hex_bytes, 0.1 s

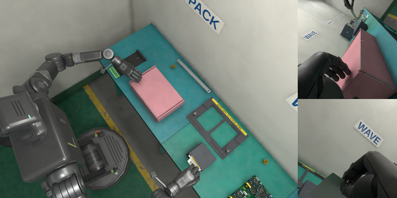R 231 1051 33, 58 71 41, 57 -71 42, 0, tips 15 41 123, 21 52 125, 4 51 125, -12 48 121, -28 50 109. L -67 1162 572, 59 80 -11, -52 48 71, 47, tips 15 -16 124, 21 -78 125, 4 -78 125, -12 -79 122, -27 -80 110. Base. Camera 1244, 1 94 35, 100 -1 0

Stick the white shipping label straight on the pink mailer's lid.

800800800800800800FFF800800800800800800800800800800800800800800800800800800800800800874800800800800800800800800800800800800800800800800800800
